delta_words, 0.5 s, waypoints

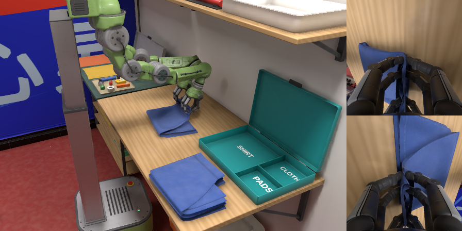R 72 860 1602, -35 93 -13, -87 -37 -33, 0, tips 18 -8 143, 18 8 143, -18 9 143, -18 -8 143. L 25 860 1726, -35 93 -13, 87 38 33, 2, tips 18 10 144, 18 -8 143, -18 -9 143, -18 7 143. Base. Camera 920, -1 48 87, 100 1 0

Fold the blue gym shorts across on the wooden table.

R right 20 down 19 away 7 tipnear 1 tipleft 3t500527483i500463473m500461472r500537474 L right 20 down 19 away 7 tipnear 1 tipleft 2 close 2t501473483i500536474m500537474r500464474 B500500500
